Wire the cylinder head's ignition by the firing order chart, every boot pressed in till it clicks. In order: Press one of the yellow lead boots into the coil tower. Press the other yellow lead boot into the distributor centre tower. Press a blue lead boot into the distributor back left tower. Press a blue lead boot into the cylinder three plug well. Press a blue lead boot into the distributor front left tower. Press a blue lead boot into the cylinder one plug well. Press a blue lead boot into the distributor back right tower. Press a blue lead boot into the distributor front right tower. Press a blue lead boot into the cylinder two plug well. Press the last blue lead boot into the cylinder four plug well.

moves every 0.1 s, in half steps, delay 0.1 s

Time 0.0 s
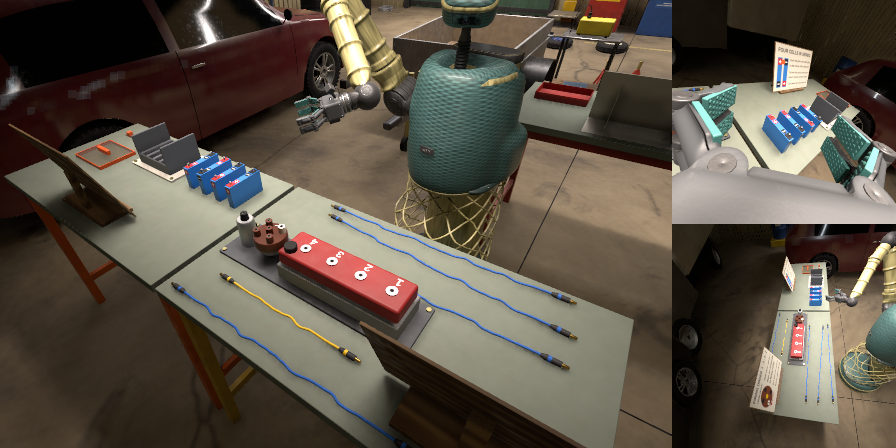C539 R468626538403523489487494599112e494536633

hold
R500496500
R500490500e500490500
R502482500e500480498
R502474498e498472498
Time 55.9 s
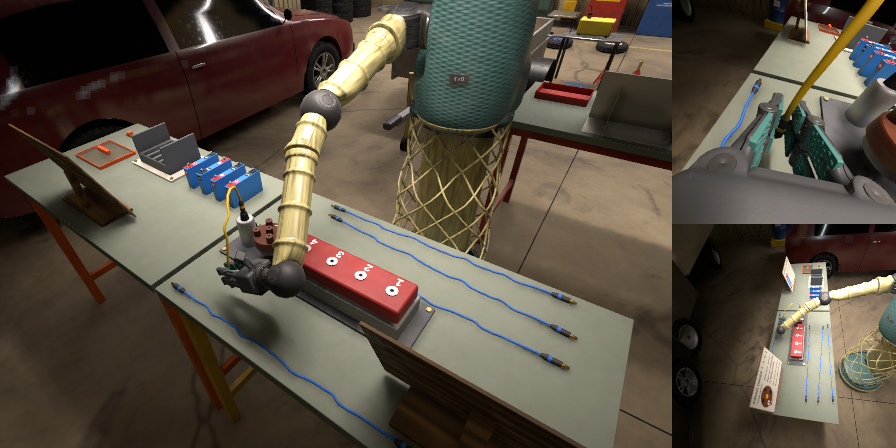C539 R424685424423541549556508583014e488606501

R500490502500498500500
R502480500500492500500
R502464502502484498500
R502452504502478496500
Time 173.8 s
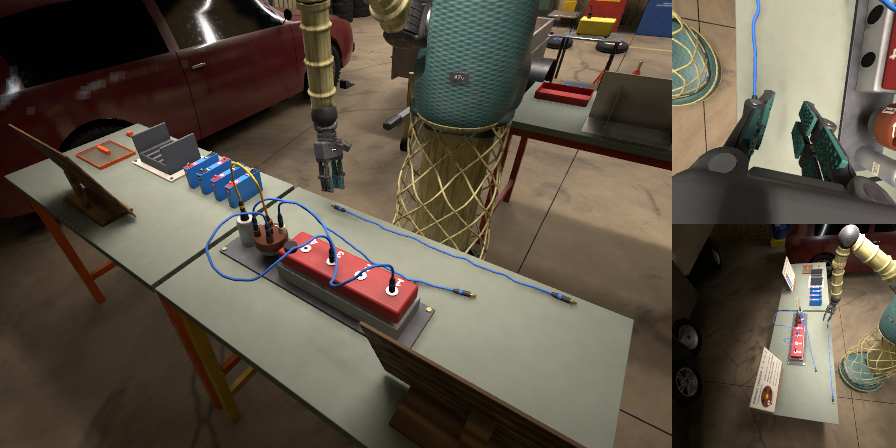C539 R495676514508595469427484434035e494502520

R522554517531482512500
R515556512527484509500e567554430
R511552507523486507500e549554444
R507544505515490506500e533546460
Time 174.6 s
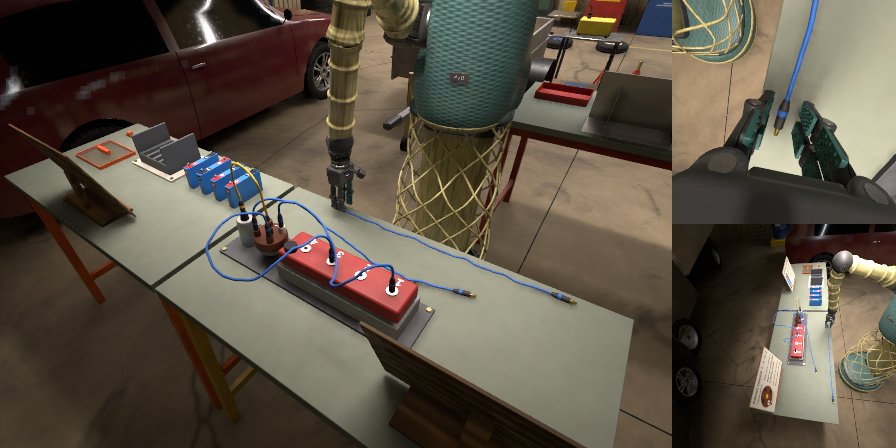C539 R501696519500600500441500419035e514520497

Re500502498
hold
hold
hold
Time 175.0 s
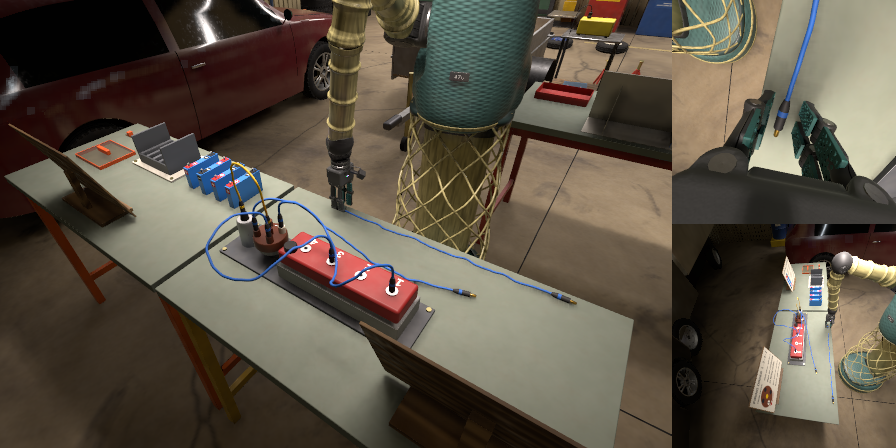C539 R501696518500600500441500419035e514521497

R500502502500500500497
R500506502
R498510502500500500495
R498510502
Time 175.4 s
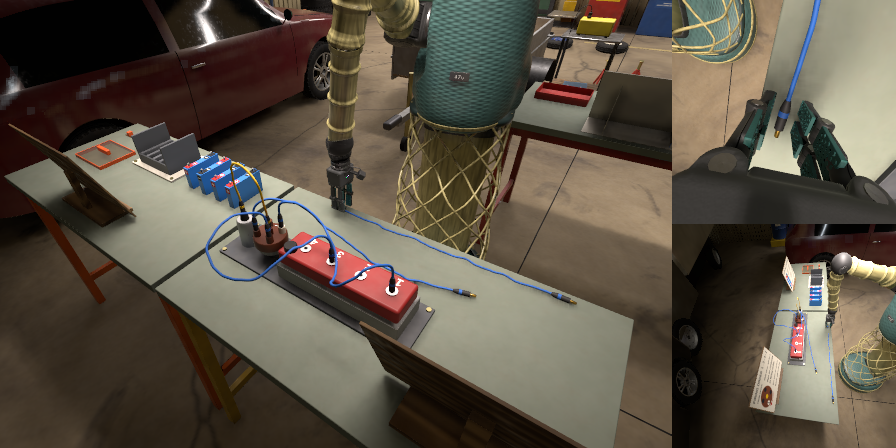C539 R501697519500600500441500419029e514522496

R500510502
R500510500500498500500
R500510500
R502510500e513514490
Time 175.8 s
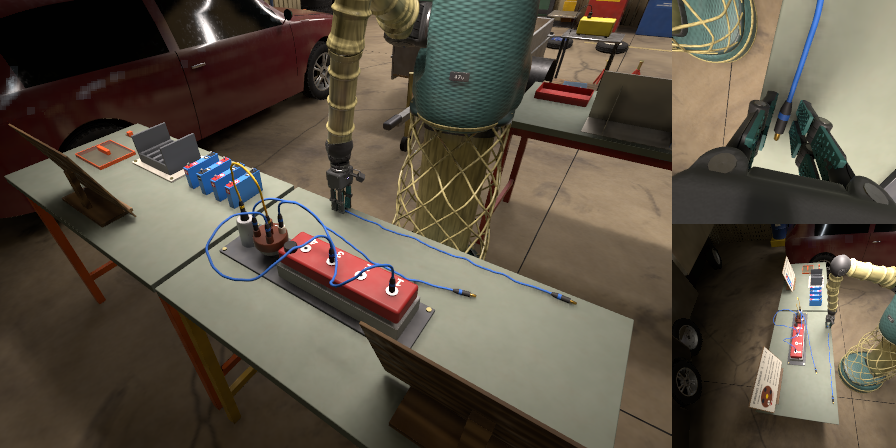C539 R500700519500600500442500419028e514524495

R502510500e513514490
R502510500e505514493
R500510500e501512494
R500512500e501514494
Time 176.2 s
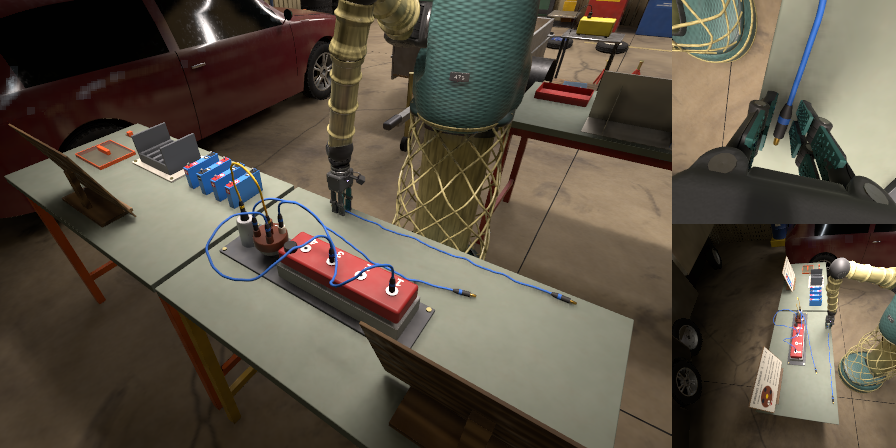C539 R501702519500600500442500419028e516527493

R500500500
hold
hold
hold
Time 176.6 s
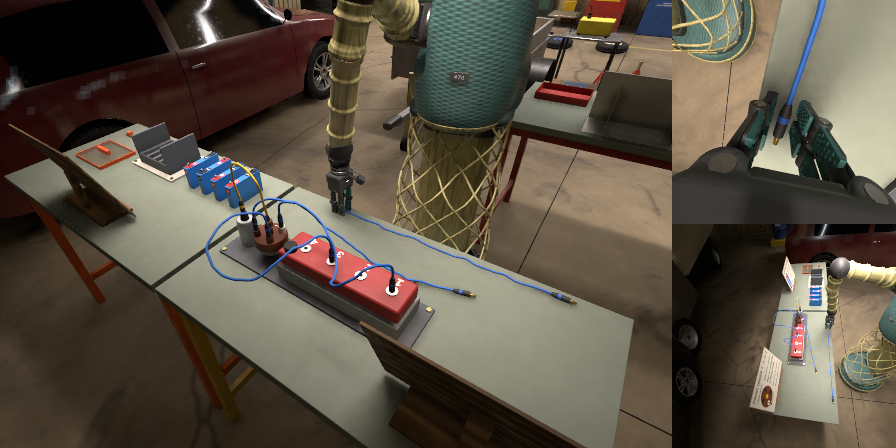C539 R500702519500600500442500419028e515527494

hold
hold
R500500500500500500472
hold
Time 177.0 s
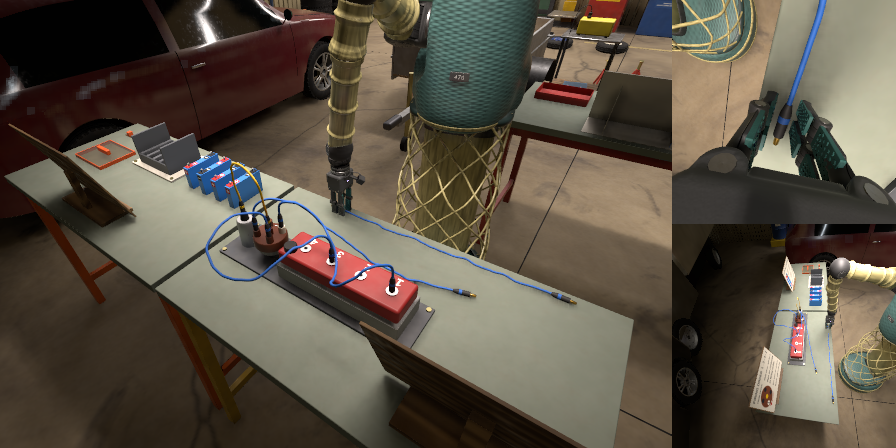C539 R501702519500600500442500419028e515527494

hold
hold
R500496500
R500490500
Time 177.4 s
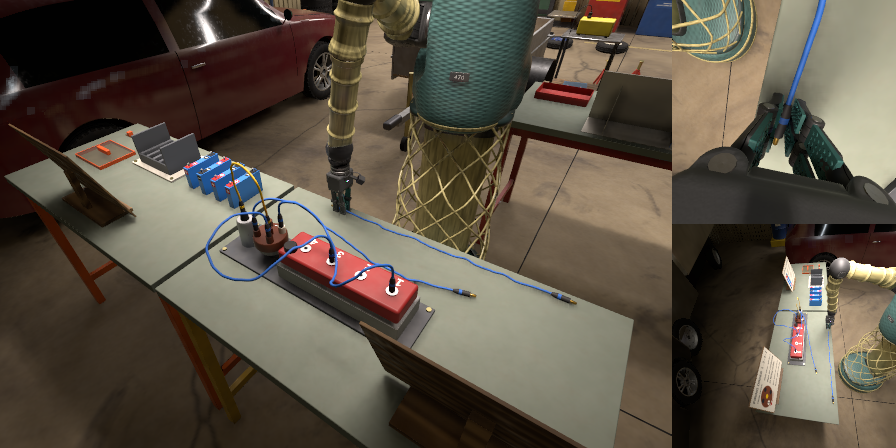C539 R501702519500600500442500419014e515527494

R502480500
R502470500
R500464500
R500466500
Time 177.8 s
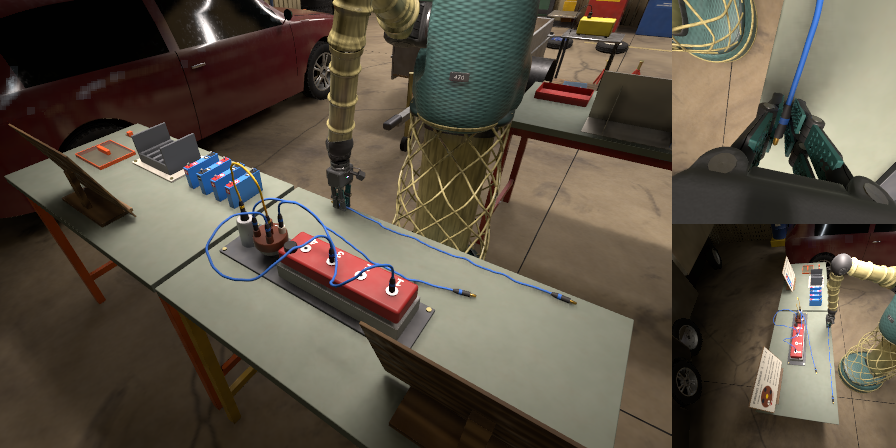C539 R501697519500600500442500419014e515523496

R500472500
hold
hold
R500500500
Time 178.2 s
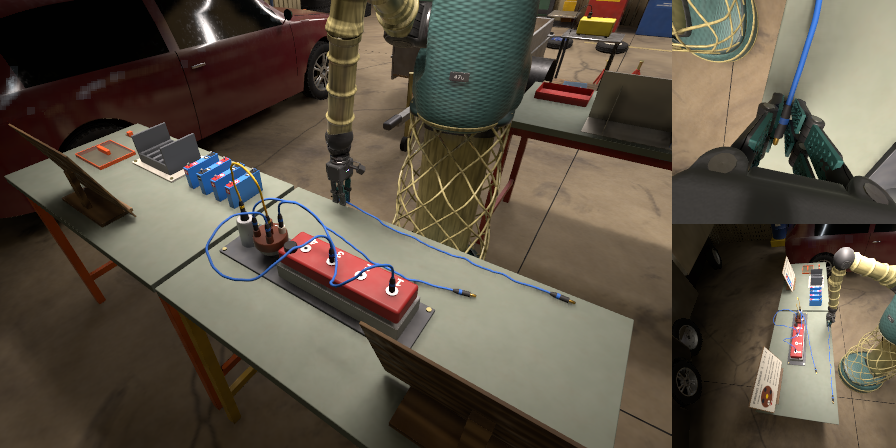C539 R501692519500600500442500418014e513516500

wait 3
R500500500
hold
hold
R498494500496502500500
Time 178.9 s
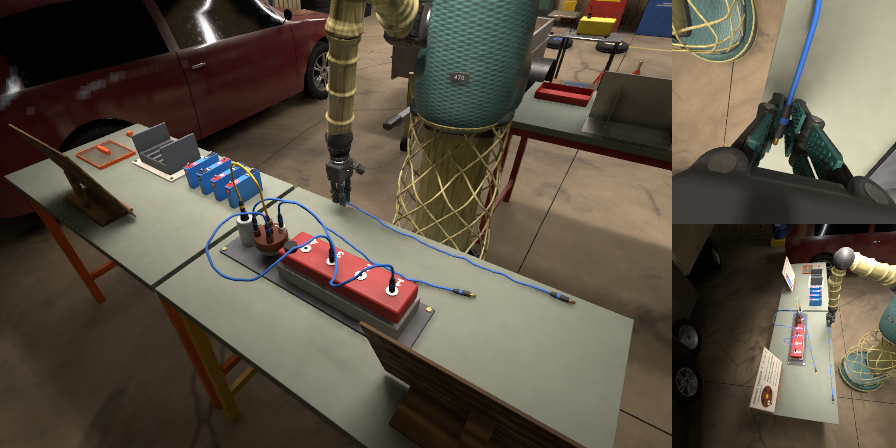C539 R500692519500600500442500419014e513516500

R498488500494504499500e503490504
R494478497488508499500e499482512
R493470493482514498500e487476521
R487466488476518495500e475472527
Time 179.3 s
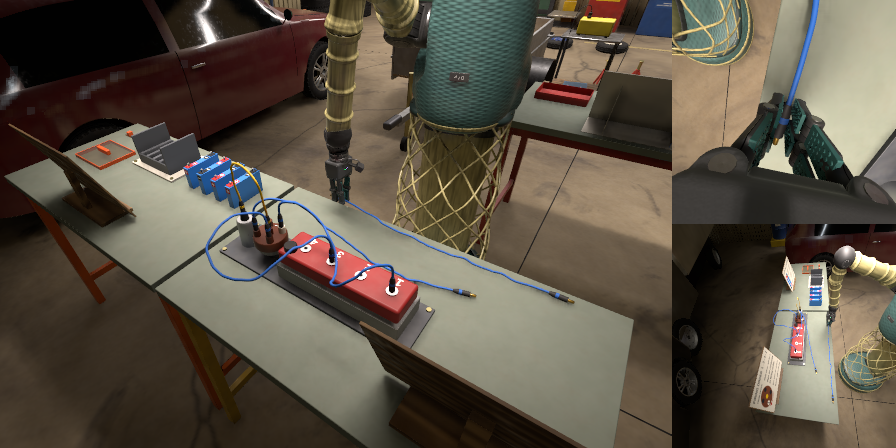C539 R500690519501600495439496421014e513514501

R480466485472518495500e464476532
R476468483470520494500
R474470481470522494500
R472472480470522496500
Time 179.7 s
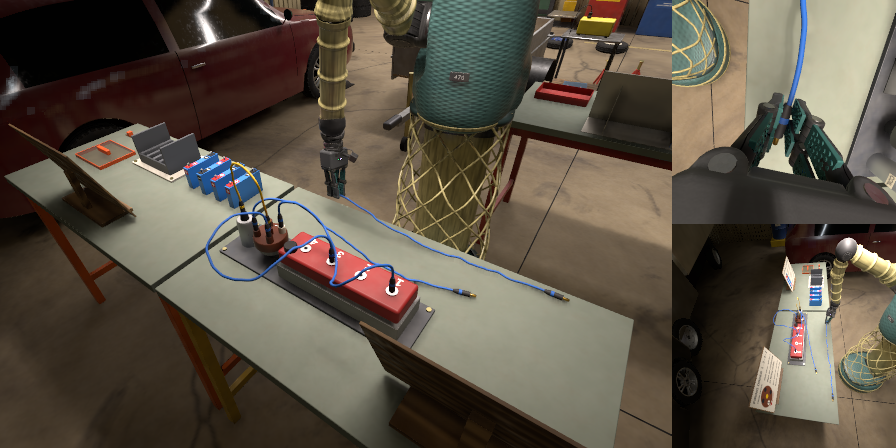C539 R496682515502597475428484432014e506508508

R470474478470520496500e449494536
R468476478470520494500e445498538
R468478478470522494500e441502541
R468478478470522496500e441506541
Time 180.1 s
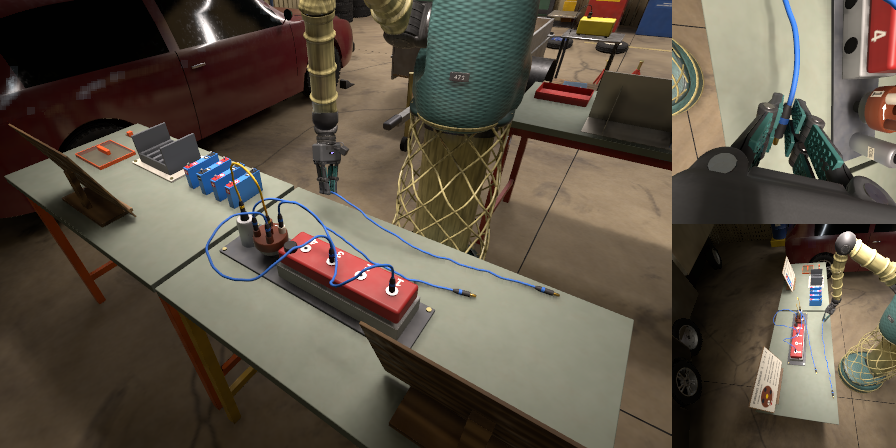C539 R489676511500589455418474449014e494506517

R468478478470520496500e441510541
R469480476468520496500e441516539
R467482476468522496500
R466482478470522494500
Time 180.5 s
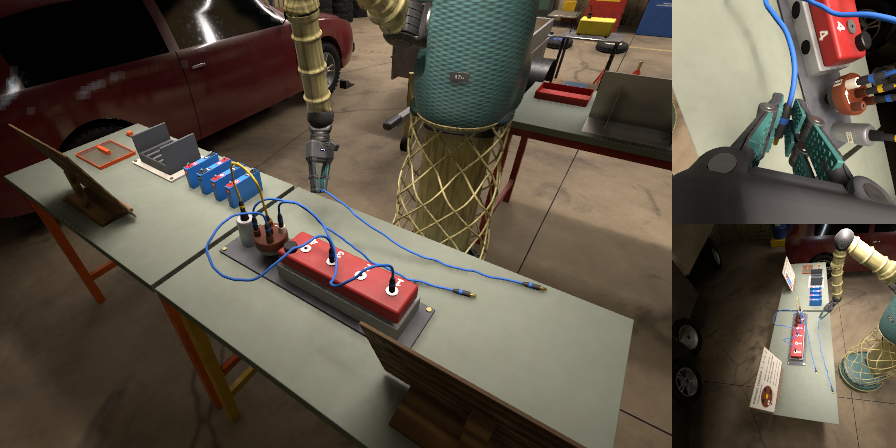C539 R482672506494577436410468470014e481508526

R466480478470520494500
R467482476470520496500e445528540
R469484476470522496500e450534534
R469484474468522496500e449538536
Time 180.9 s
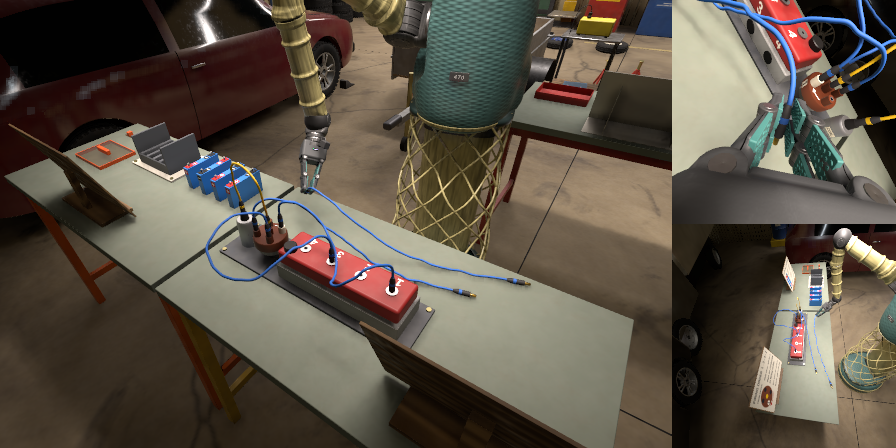C539 R474668500485562423406467492014e469513536

R467484474468520496500e449540538
R467484474470520494500e453540535
R469486474470522494500e456544531
R469488470470522496500e458550529
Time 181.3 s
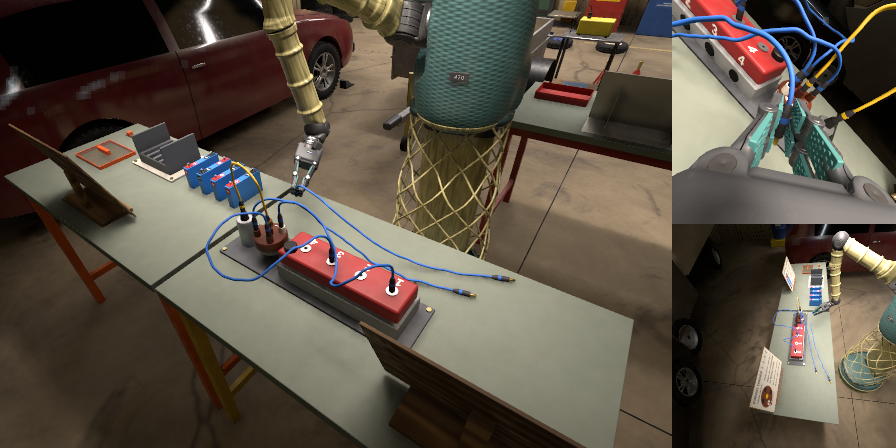C539 R466664494473544414405472515014e459521543

R469490470470520496500e460554527
R472492468468520496500e463558520
R474494469468520496500e468562514
R474496467470520496500e472562511
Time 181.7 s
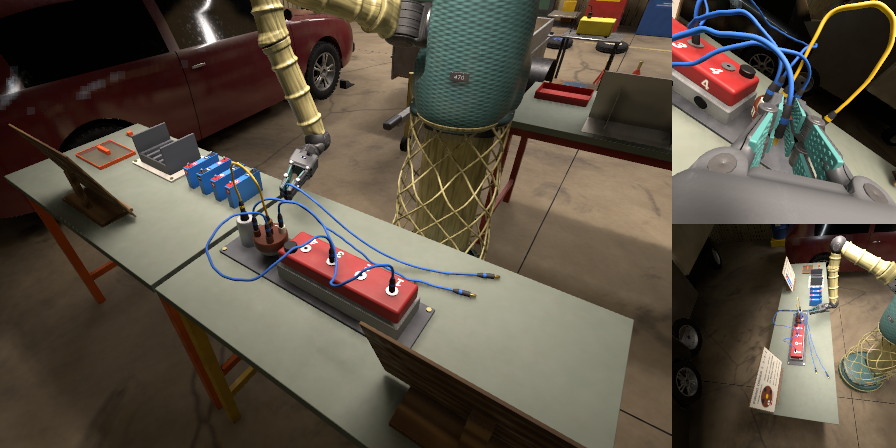C539 R459662488460525412409481536014e450532549

R474498467470520494500
R478500467472520495500e469570522
R478502469476518497500e466572534
R477502471482512498500e479552520
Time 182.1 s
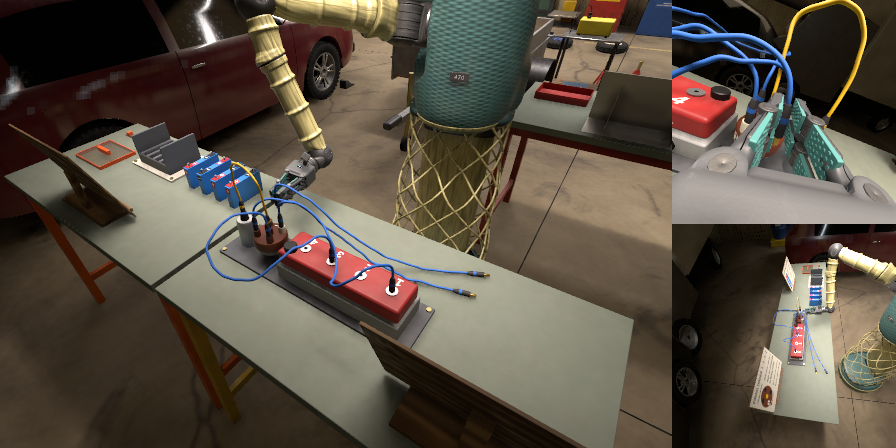C539 R453662480446508416416494553014e444546553

R481504474486506498500
R489502476494504499500
R494502483498502500500
R495500489
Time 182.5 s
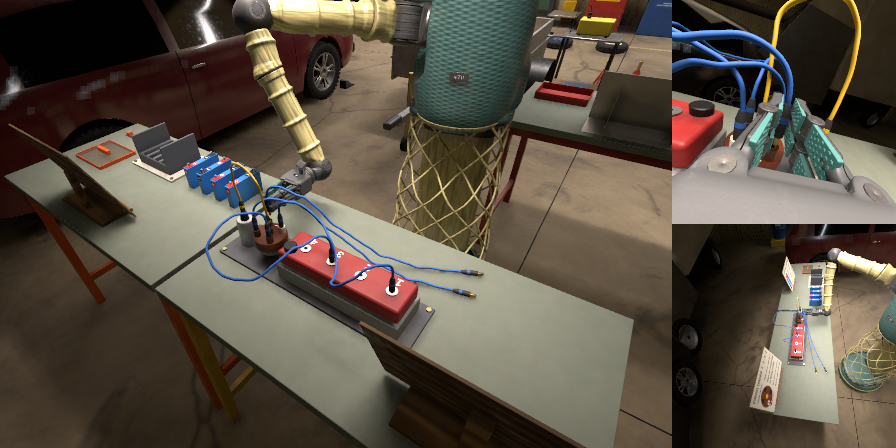C539 R448662474441500420420500559014e441554554

R497500494
R498500496
hold
hold
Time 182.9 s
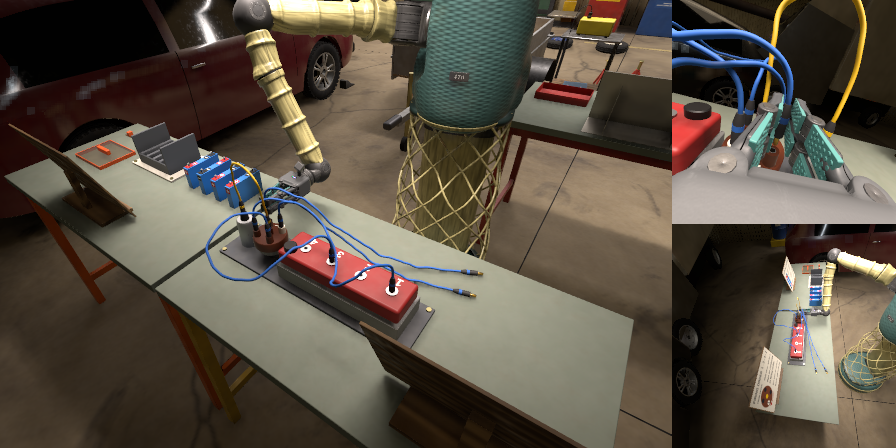C539 R447663473441499420420501559014e441555554

hold
R500498500
hold
hold
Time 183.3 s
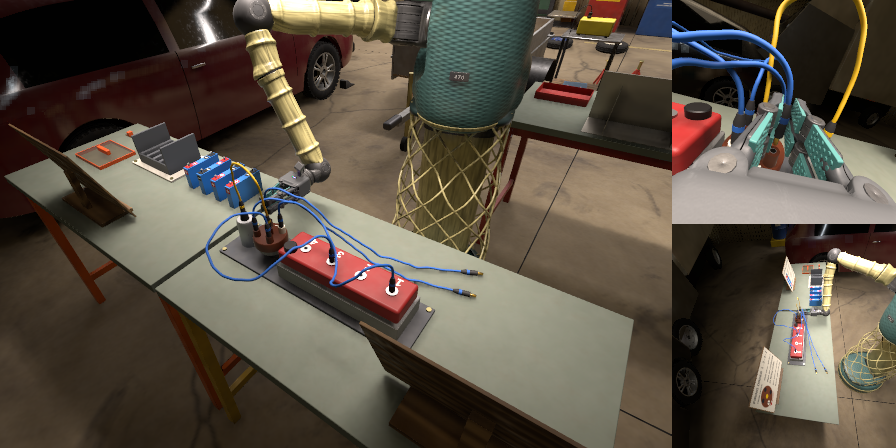C539 R447663473441499420420500559014e441555554

hold
hold
hold
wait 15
R502502500
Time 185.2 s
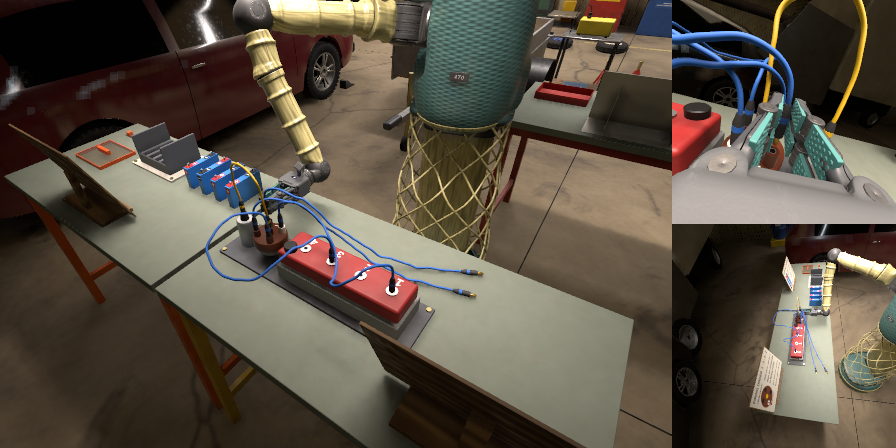C539 R447663473441499420420500559014e441555554

R502506500
R502510502
R502512502
R502510500
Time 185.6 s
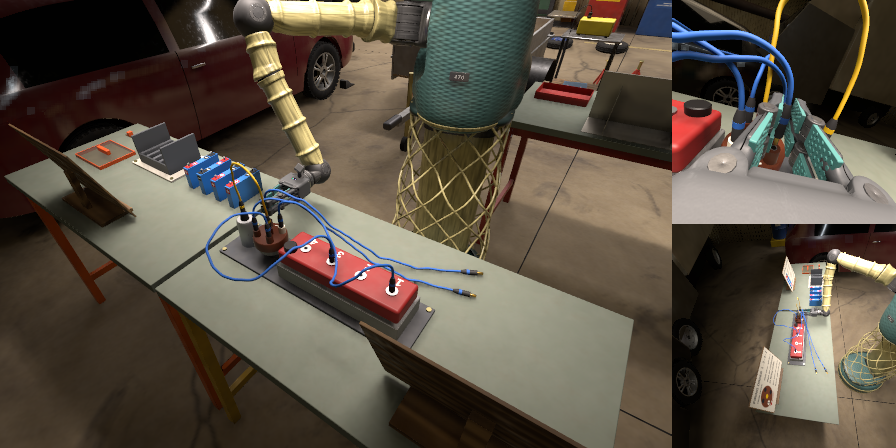C539 R447664473441499420420501559014e441556553

R502510500
R502510500
R500510500e493516511
R502512500e487518521
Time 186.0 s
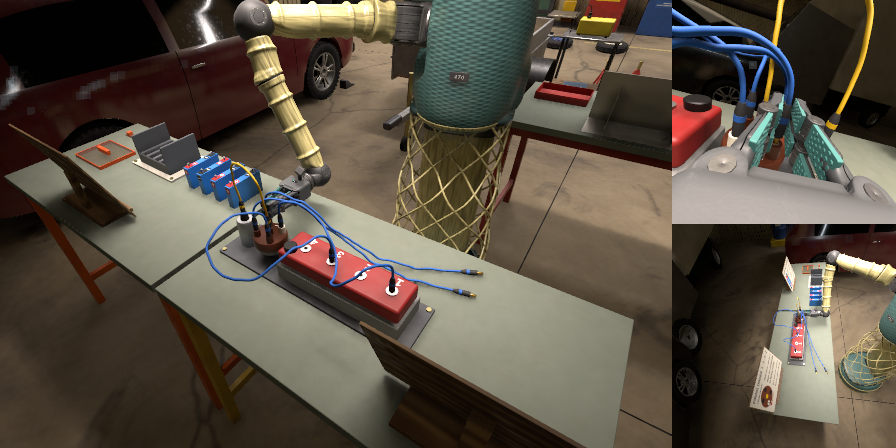C539 R447667473440499420420500560014e442558552

R502512502e487520523
R502514500e492520513
R502514500
R502516500
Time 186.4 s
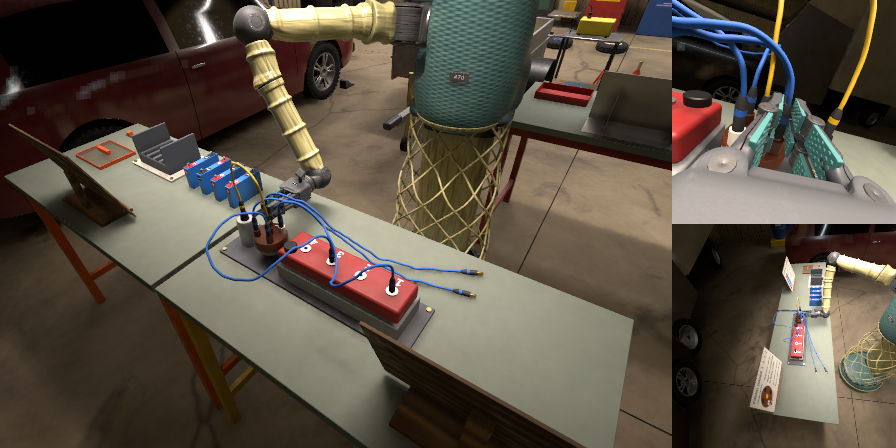C539 R447668473440498420420500560014e439563556

R502520500
R500522500
R500520500
R500502500502500498500
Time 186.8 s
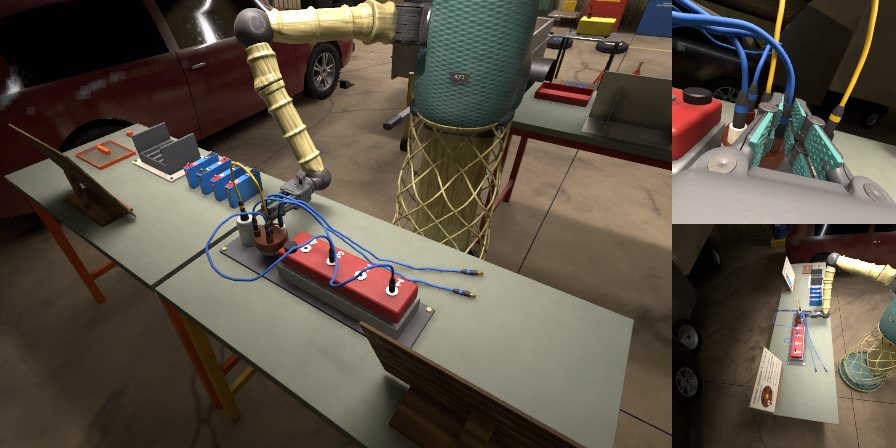C539 R447670473440498420420500560014e439564556

hold
hold
hold
hold
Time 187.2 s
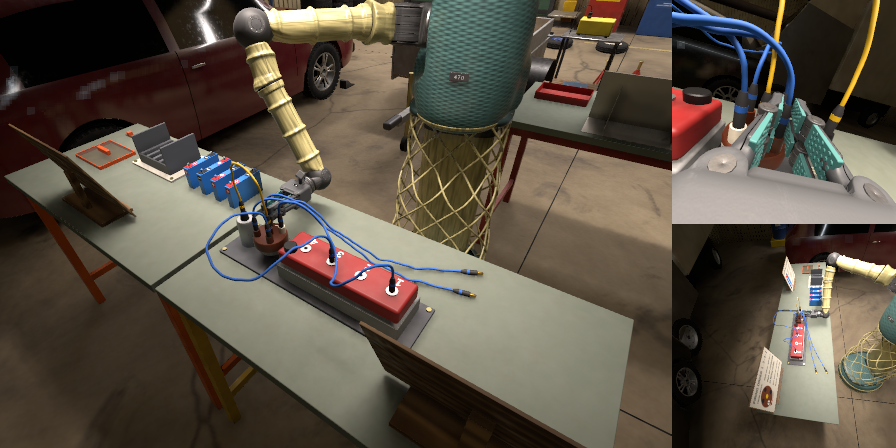C539 R447670473440499420420500560014e439564556

hold
R502498500502498498500
R502494500
R502494500500500498500
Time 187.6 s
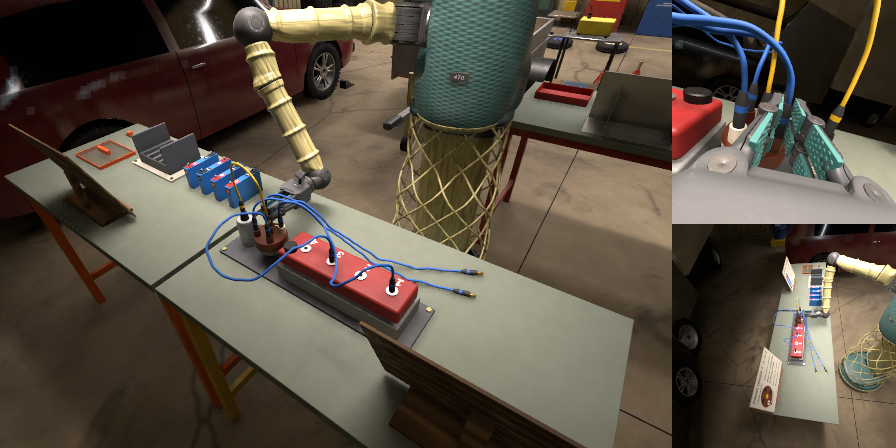C539 R447670473441500419419500559014e439563556

hold
hold
R502496500500500502510
R504498502
R507498507
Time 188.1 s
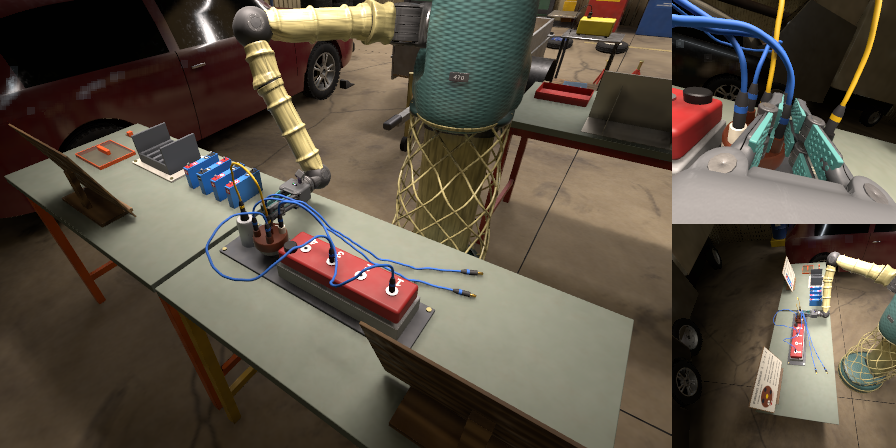C539 R447669473441500419419500559016e439563557

R510498513500500498500
R521490525501502494500
R534480536501504490500
R552472537504508484500e496482520
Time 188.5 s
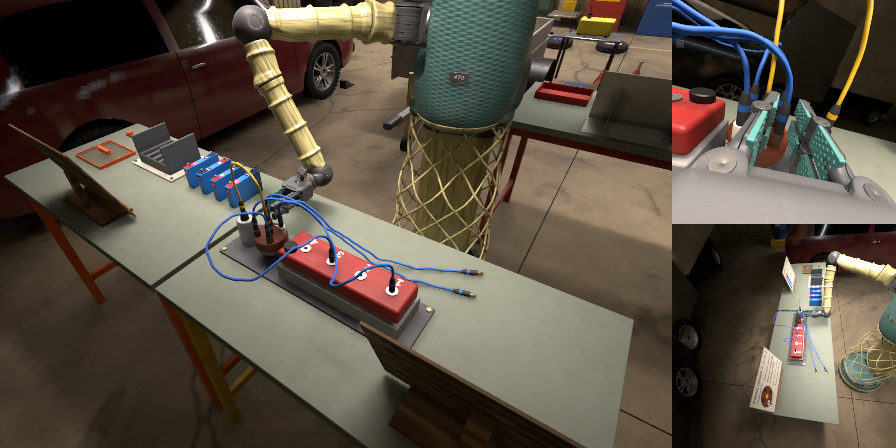C539 R450668476440501420420502560024e438562559

R569470529505510478500
R585474512505510474500
R595480497505512472500
R601486484505512472500e518506454
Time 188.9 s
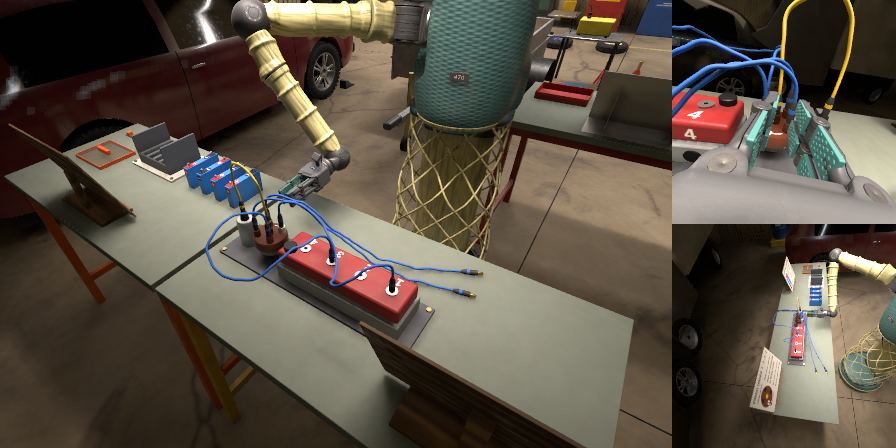C539 R464662482436514424425512565024e437559562

R604490474506512470503e523508442
R606494471508512471500e526512439
R604494470508512471503
R602496470506510470500
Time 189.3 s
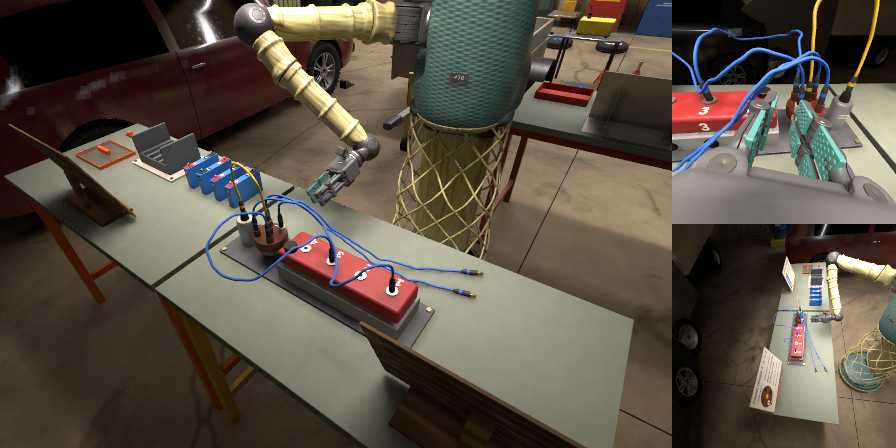C539 R487660478434532431436524573027e442561551

R602498470506510470500
R603498468506512470500e536520436
R603498466506512470504e542522435
R603498466506510470500e539526442
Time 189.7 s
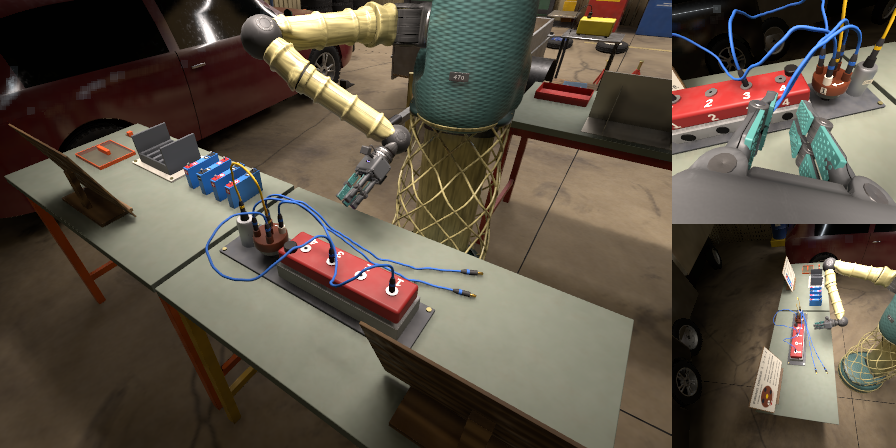C539 R509659471438549439450534579029e449566537

R603500468506510470500e539526444
R601502468506510470500
R603506468508510471503
R603508468506512470500
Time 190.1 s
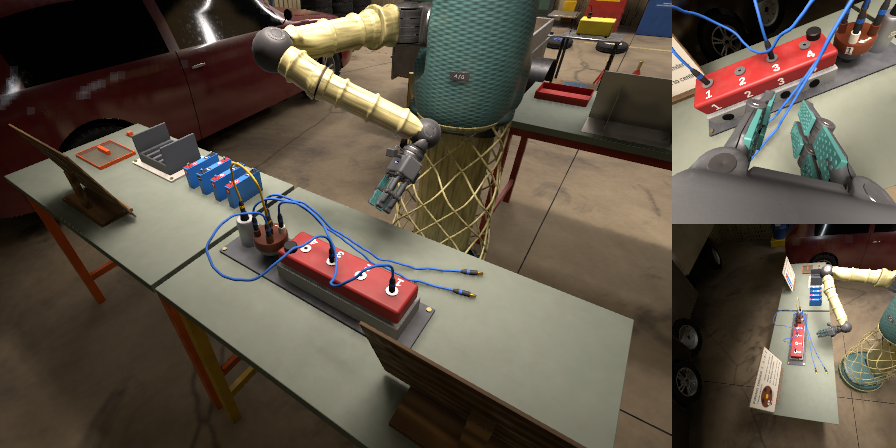C539 R532659464446565447465540585033e458572524

R603510468506512470500
R601516468506510470500
R601520468506510470500
R598526470506512470500
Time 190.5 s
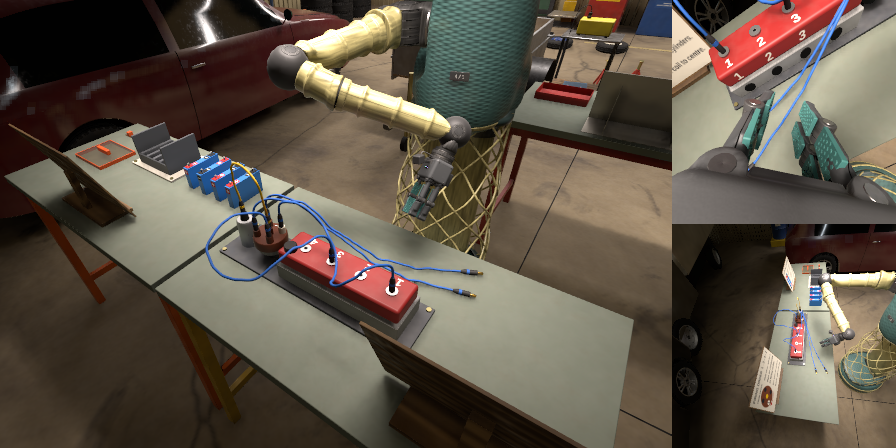C539 R555662457457578455482541589036e469581513

R594536469506512470500
R588550470506510470500e536586484
R580560471504510470500e532616500
R568572472504510470500e527624513
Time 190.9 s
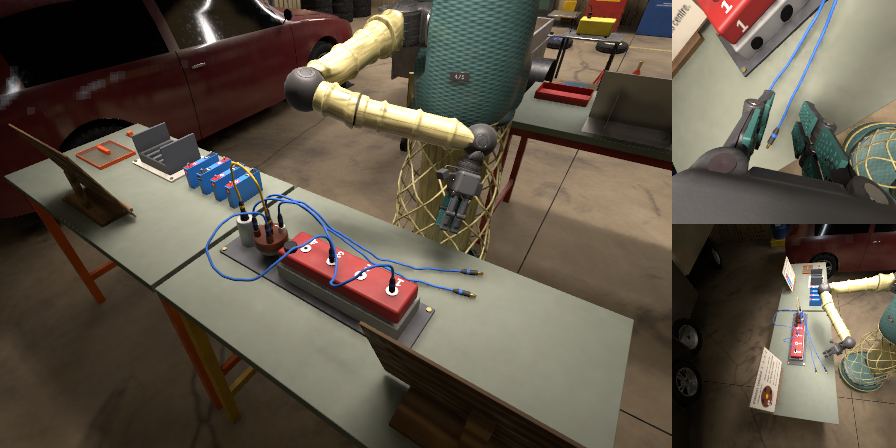C539 R576670450472589463500538592036e479595506

R556578473504510470500e526616521
R541578475503508476500e520618535
R527570479502506482500e521620543
R514556484499504488500e517602542
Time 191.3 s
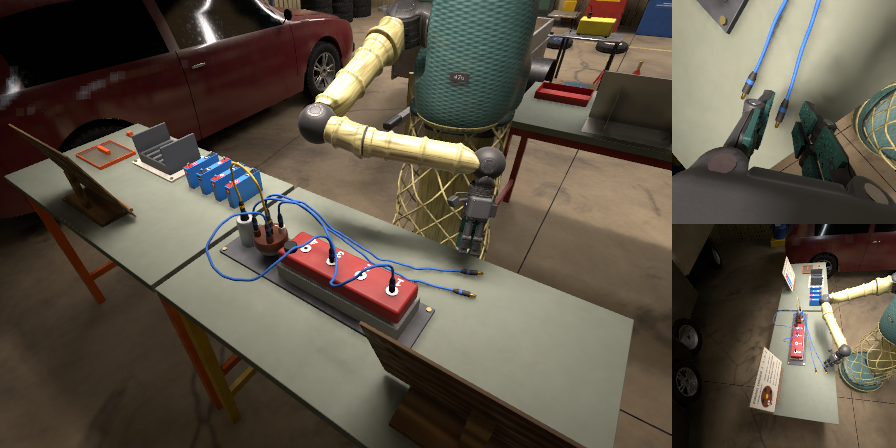C539 R589685444488594469515533593036e486621509

R503540488499502494500e514576536
R499524494e509552527
R498512498498500500500e506532519
R500504498e503516510
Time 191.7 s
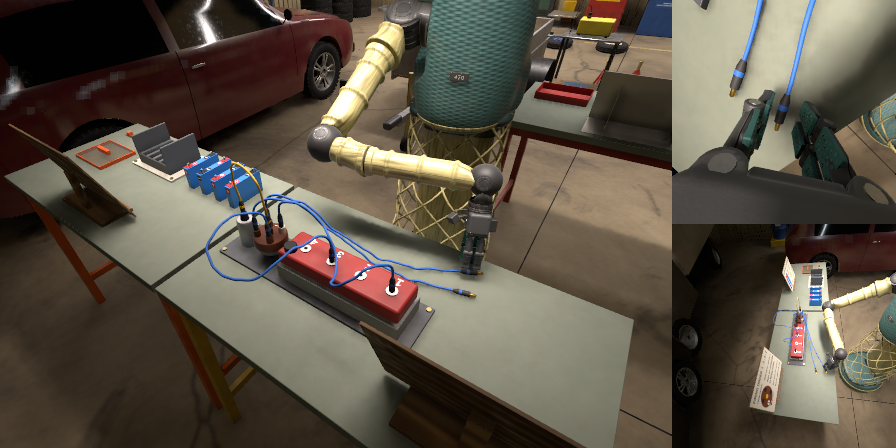C539 R591694441493595470519530593036e490639517

hold
hold
hold
R498502500498500500494
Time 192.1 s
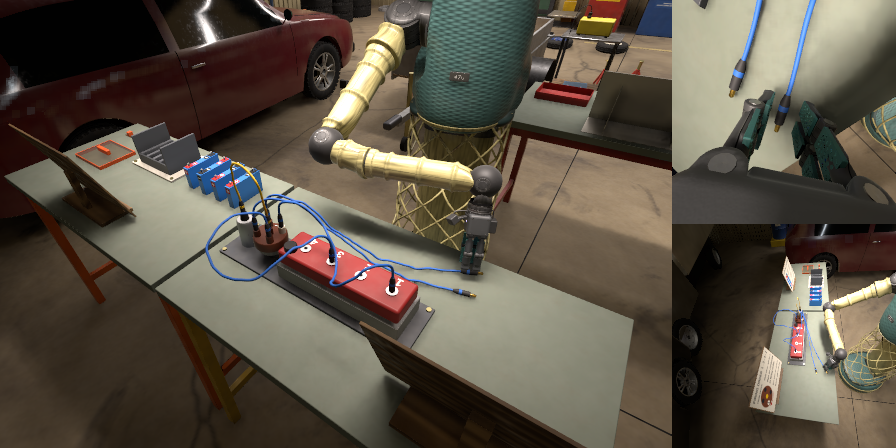C539 R591695441493595470519531593036e490641518

R496506498
R494510497500500500492
R494510497
R496510498498498500500
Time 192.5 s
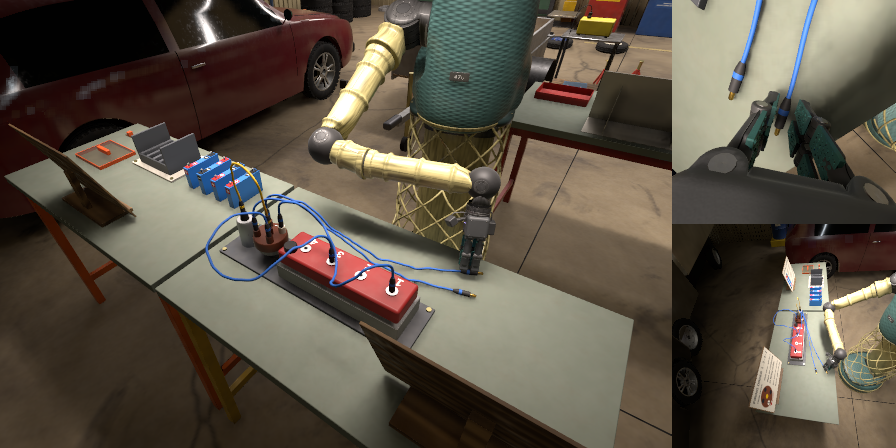C539 R590696440494595469519532593024e490641518

R498510496
R500510496500500500500
R500510496
R500510498
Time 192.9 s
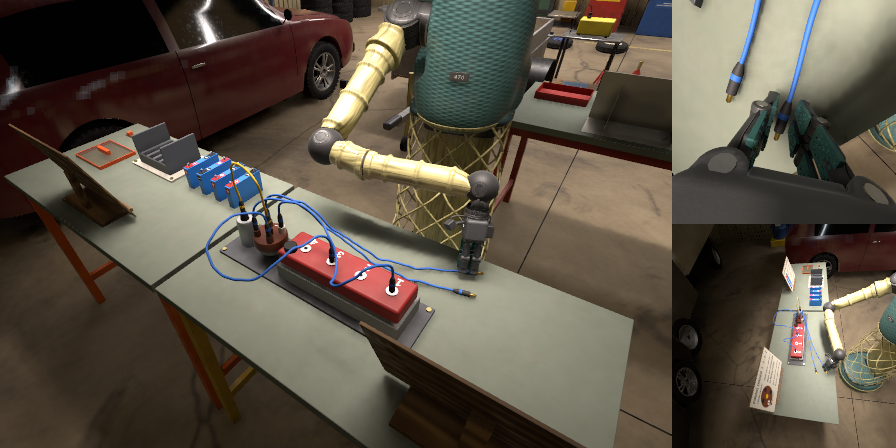C539 R590699440494595469519532593024e490642519

R500510498
R498510498
R500500500
hold
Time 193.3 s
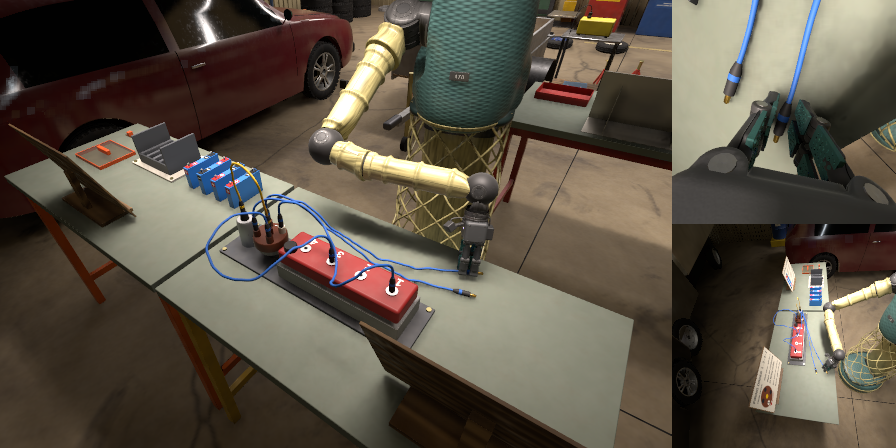C539 R590700439494595469519532593024e490642519

hold
hold
hold
hold
R500502500
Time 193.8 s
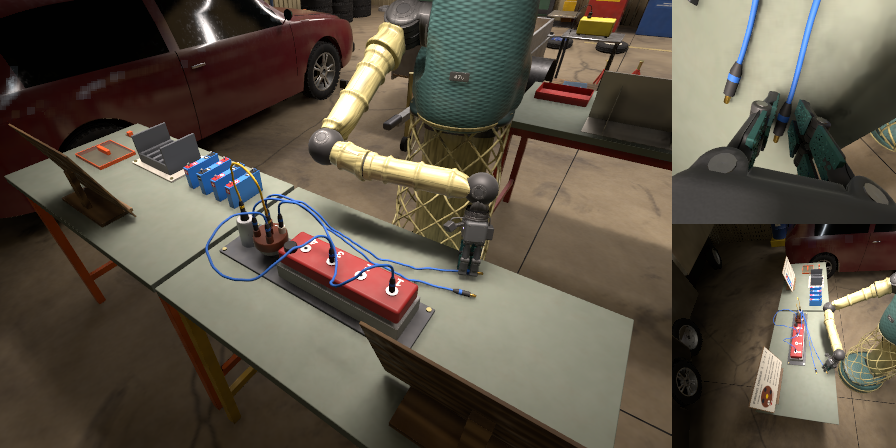C539 R590700439494595469519532593024e490642519

R500504500500500500476
hold
hold
hold
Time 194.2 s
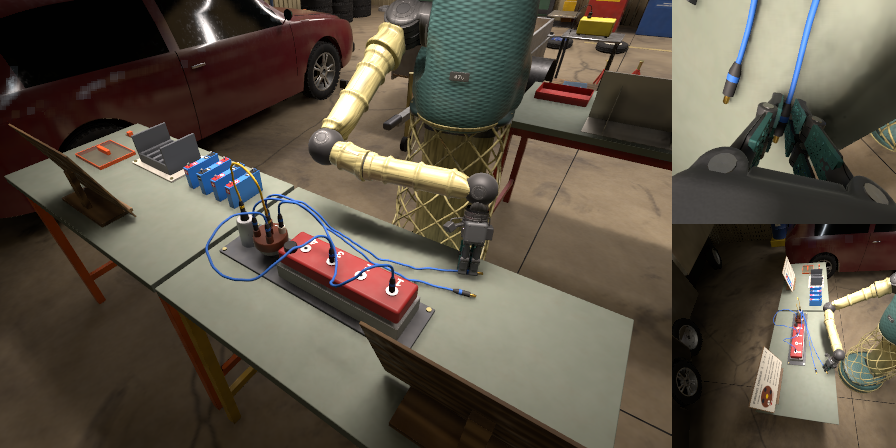C539 R590700439494595469519532593014e490642519

R500500500
R500490500
R500478500
R500470500
R502466500
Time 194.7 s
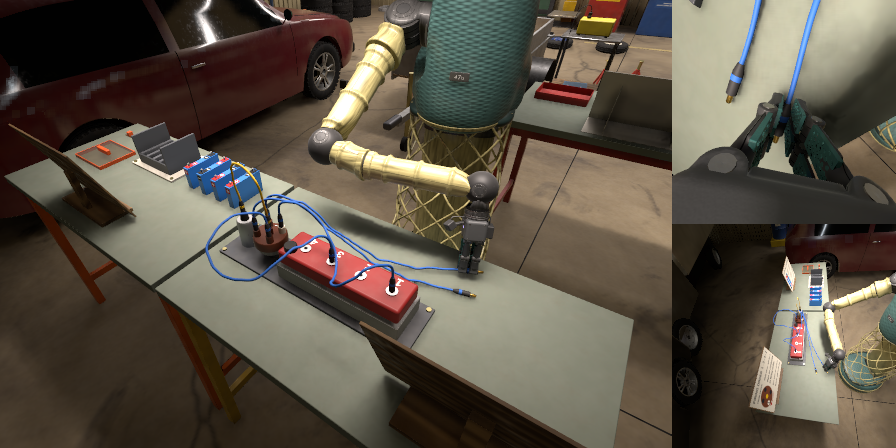C539 R590698439494595468519532593014e489641519

R502464498
R500466498
R500480500
hold
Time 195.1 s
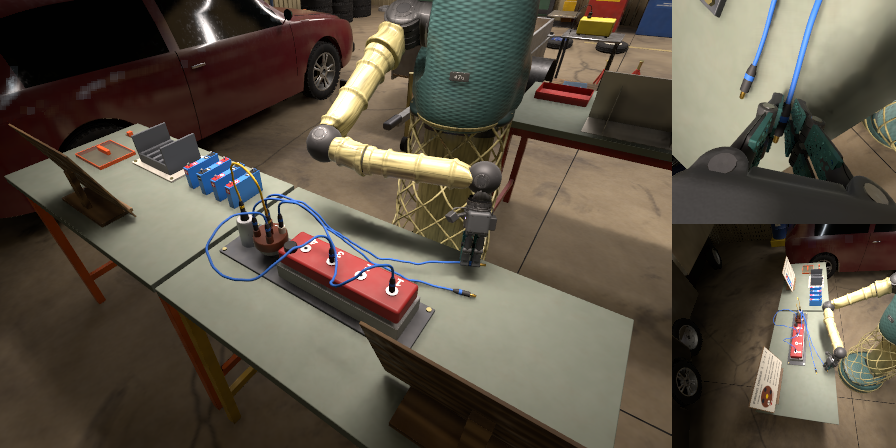C539 R590690439494595468519532593014e489638517

hold
hold
R498490500502498502500
R496478500503496506500
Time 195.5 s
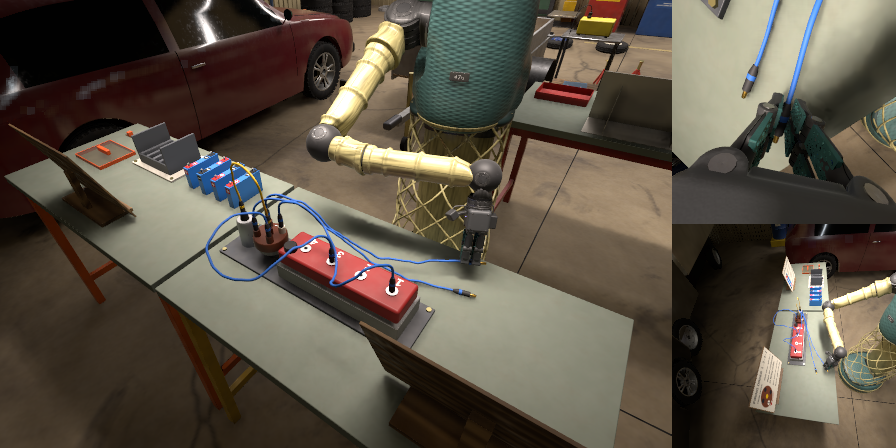C539 R590690439494595469518532593014e489638517

R493462495509494511500
R485450492514490516500
R477438489520486521500
R471432486521484525500
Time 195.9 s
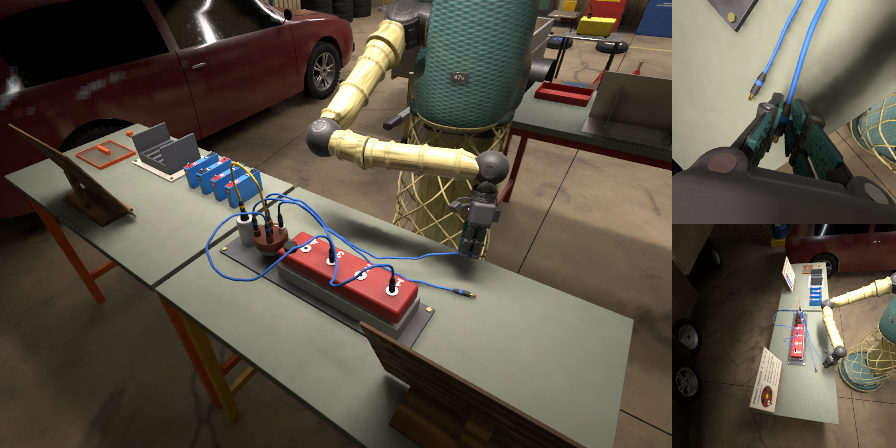C539 R587680438487596475509526596014e489631512

R466432482523484527500
R462434481523484527500e514414455
R458434479523484527500e510386453
R454436478523482527500e508362455
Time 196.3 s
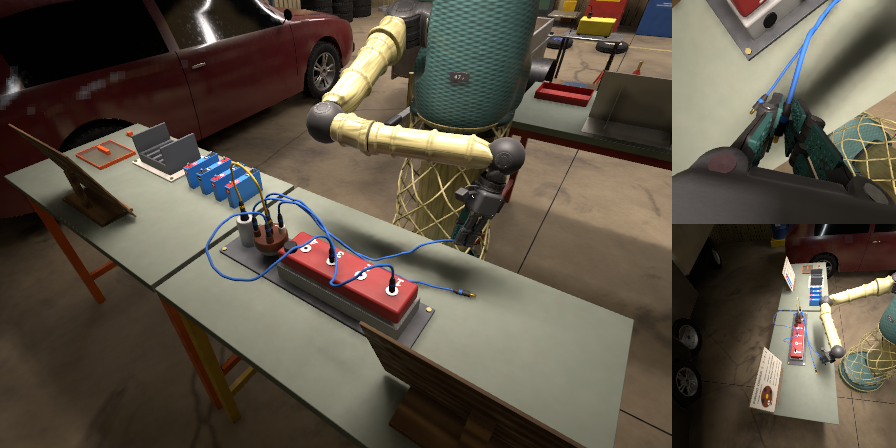C539 R579666435471595488493510599014e492615502

R453438476525484525500e515358460
R451440474523484525500e520362468
R447444473523484525500e525366475
R443450473523484525500e533376480
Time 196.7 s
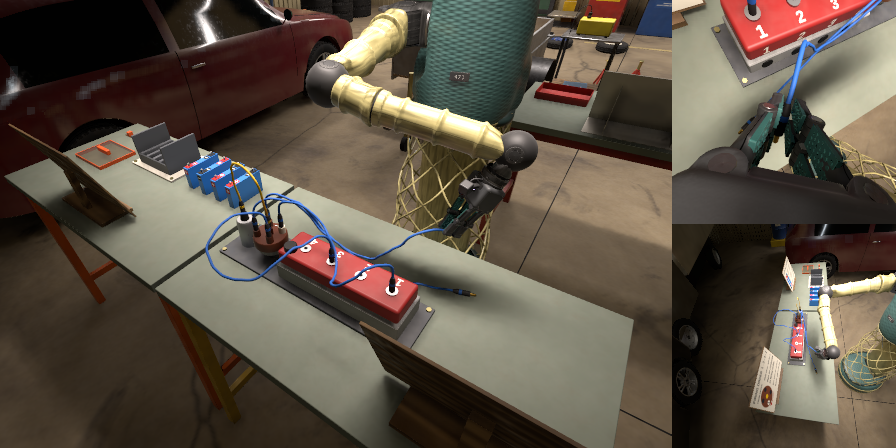C539 R569653429453588499480490597014e494585494

R441454471523484525500e538386484
R439458468521482527500e548390486
R438464466521482527500e554400488
R436470466521484525500e558412491
